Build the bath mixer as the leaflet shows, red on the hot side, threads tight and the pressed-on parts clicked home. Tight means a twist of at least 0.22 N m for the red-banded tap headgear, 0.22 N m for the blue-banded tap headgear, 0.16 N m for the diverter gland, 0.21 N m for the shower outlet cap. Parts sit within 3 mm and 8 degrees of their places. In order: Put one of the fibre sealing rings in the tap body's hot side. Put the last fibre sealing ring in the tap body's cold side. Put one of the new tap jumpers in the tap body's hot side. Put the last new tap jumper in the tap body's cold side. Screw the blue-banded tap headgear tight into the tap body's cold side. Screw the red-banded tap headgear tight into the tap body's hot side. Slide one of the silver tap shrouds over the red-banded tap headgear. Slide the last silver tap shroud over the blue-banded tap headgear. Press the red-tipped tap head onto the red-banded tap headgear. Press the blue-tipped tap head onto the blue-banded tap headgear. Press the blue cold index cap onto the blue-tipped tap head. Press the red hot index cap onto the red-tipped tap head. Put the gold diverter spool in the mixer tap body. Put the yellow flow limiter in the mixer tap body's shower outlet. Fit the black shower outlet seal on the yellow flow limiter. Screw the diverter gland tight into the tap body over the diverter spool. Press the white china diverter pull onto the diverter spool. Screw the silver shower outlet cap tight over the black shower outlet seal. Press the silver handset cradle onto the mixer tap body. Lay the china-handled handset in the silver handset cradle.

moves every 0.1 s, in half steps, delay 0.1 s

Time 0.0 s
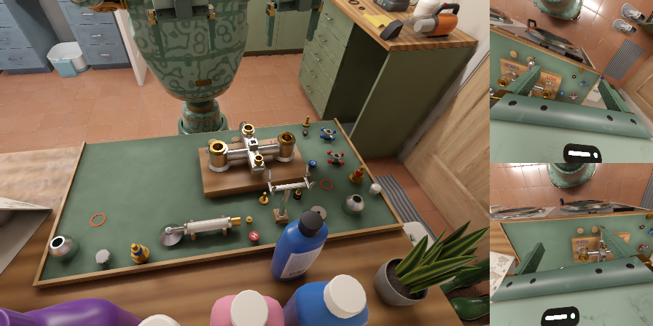C550 R470573399500600501594500533110e400522380 L535573419500600499594500534110e588537463

hold
B502501498
B506502493
L500500500 B511504486
R500500498 B516507479
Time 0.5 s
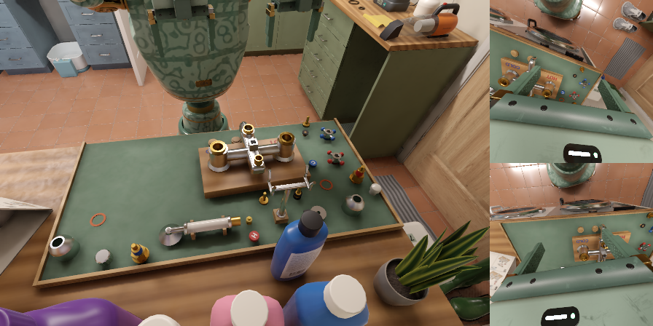C550 R470573396500600500595500530110e399522379 L535573414500600499595500531110e589537458

B520508474
B523509472
B523509471
B522508472
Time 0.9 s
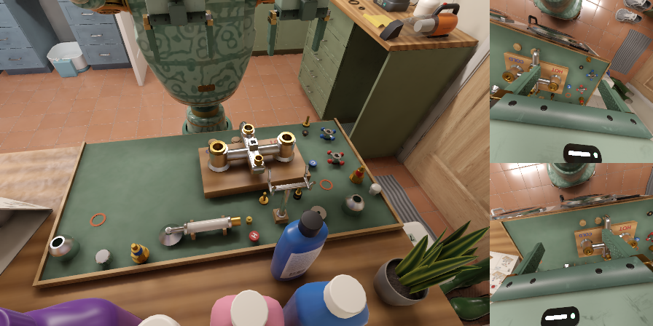C550 R469573388500600501597500523110e397522376 L535573401500600499597500524110e593537439

B519508476
B515506481
B510504487
hold
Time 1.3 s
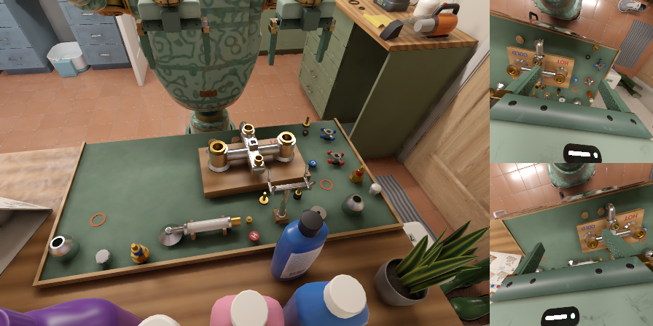C550 R468573382500600501599500517110e395522374 L535573390500600499598500518110e595537426

hold
hold
R500504500 L500504500
R500520498e501516496 L500520498e502512500
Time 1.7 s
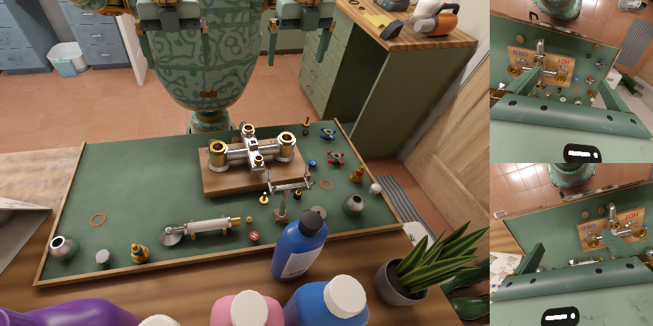C550 R468574382500600500599500517110e395522374 L535574391500600499598500518110e595537425

R500536498e501532492 L500536498502500500500e503526496
R500548500502500500500e502542488 L500546498e505538495
R500550500e500542488 L500550500e505540495
R500546502e500542488 L500548502e505542493
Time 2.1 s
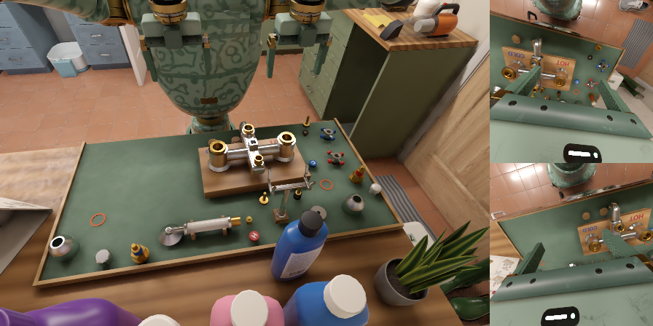C550 R468583382500600501598500517110e396530372 L535583390500600500598500518110e596544424

R498538502e502540488 L499538504e505540493
R498522502498500500500e501530492 L499522504e503530494
R499508504 L499506504498500500500e502514498
R499500504
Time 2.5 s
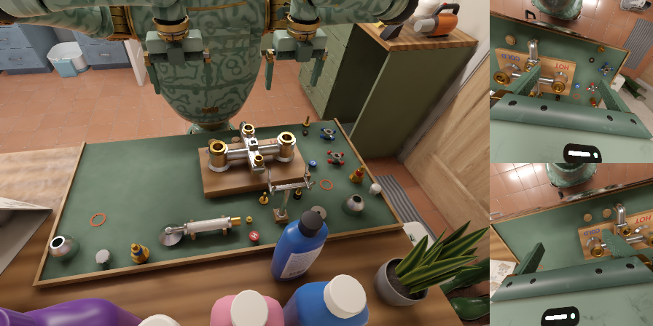C550 R468589382500600501598500517110e396536370 L535589391500600499598500518110e597550423

hold
hold
hold
L506512487500498500460
